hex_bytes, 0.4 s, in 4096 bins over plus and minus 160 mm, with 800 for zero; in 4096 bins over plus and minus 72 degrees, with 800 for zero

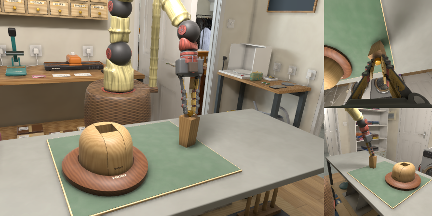R 120 303 908, 8 95 -31, 97 0 24, 20. Base. Camera 453, 2 32 95, 100 -6 0

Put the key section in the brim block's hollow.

76B7E166D800800800EB3800800800
